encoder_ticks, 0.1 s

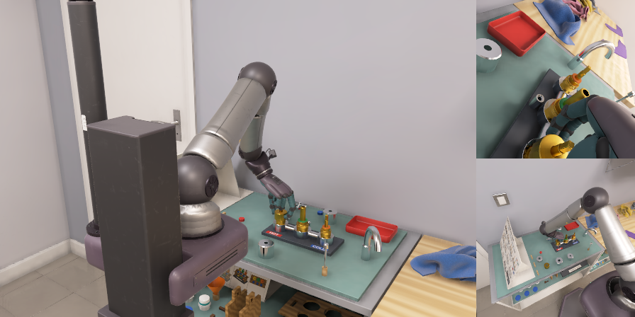R joints -5 59 22 85 121 -70 -34, 562 61 87, 1 0 -100, 2 -100 0, 33, tips 15 21 124, 24 69 125, 6 69 125, -10 43 56, -22 42 51. Torso joints 738. Base. Camera -608 -609 724, 77 56 -32, 58 -81 -1
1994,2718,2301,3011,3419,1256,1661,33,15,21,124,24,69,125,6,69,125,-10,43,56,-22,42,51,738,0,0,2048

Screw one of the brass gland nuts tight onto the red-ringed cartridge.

2002,2801,2305,2820,3624,1074,1832,18,19,55,112,22,52,120,6,54,119,-10,43,56,-21,41,52,738,0,0,2048
